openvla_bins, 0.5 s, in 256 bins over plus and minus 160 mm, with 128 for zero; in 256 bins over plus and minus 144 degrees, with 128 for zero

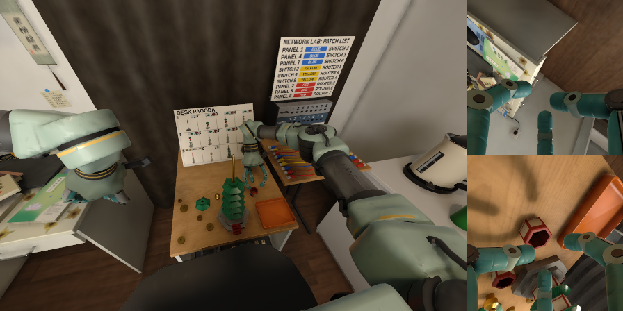R 91 126 696, 11 97 20, 19 18 -97, 40, tips 0 -20 133, 28 16 147, -28 16 147. L -325 93 386, -52 50 70, 78 60 16, 29, tips 0 14 133, 23 -13 147, -23 -13 147. Base. Camera 613, 0 -75 -66

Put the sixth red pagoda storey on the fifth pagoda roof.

129 146 141 128 128 128 72 128 128 128 128 128 128 128 128 128 128 128 128 128 128 128 50 128 128 128 128 128 128 128 128 128 128 128 128
